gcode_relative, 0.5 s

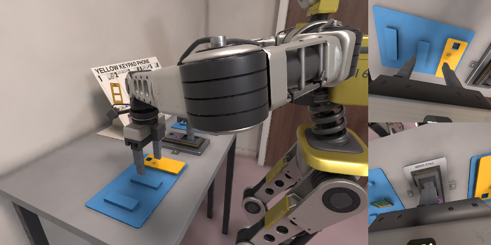R 371 91 33, 0 0 -100, 7 100 0, 0. L 415 299 52, 0 0 -100, -9 -100 0, 66. Base. Camera 157 700 362, 33 -86 -39, -93 -35 -2

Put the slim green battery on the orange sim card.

T1 G91 G1 X-1.4 Y-2.3 Z4.6
